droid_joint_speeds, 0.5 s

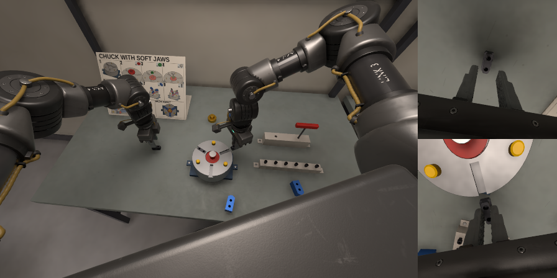R joints 95 30 -123 116 -62 -9 -105, 444 -239 923, 1 -3 -100, 99 12 1, 12. L joints 87 1 -124 63 -58 12 50, 592 85 879, 0 0 -100, 96 -29 0, 31. Torso joints 826. Base. Head -17 56. Camera 119 -23 1511, 54 -17 -83, -30 -95 0

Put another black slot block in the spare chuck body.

[-0.02, -0.19, 0.07, 0.01, -0.05, 0.01, 0.21, 1.00, 0.00, -0.01, 0.00, 0.00, 0.00, 0.00, 0.00, 0.72, 0.000, 0.000, 0.000, -0.002, 0.00, 0.00]
